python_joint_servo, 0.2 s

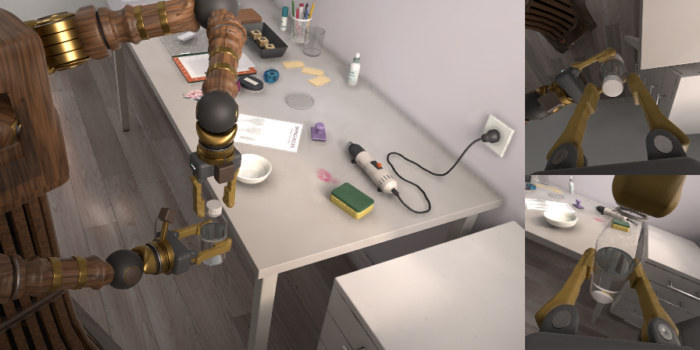R joints 69 -8 69 62 56 -16 20, 449 287 87, 14 98 -17, 99 -14 0, 51. L joints 116 54 59 108 101 76 -148, 449 283 181, 0 0 -100, 29 96 0, 48. Torso joints 376. Camera 989 -260 865, -49 62 -62, 74 67 8
right.servo_j([1.202, -0.133, 1.210, 1.076, 0.975, -0.280, 0.347])
right.gripper.move(0.051)
left.servo_j([2.020, 0.940, 1.031, 1.891, 1.758, 1.321, -2.577])
left.gripper.move(0.048)
torso.move(0.376)

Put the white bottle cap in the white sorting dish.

right.servo_j([1.202, -0.132, 1.211, 1.078, 0.975, -0.279, 0.346])
right.gripper.move(0.047)
left.servo_j([2.020, 0.941, 1.031, 1.892, 1.757, 1.321, -2.577])
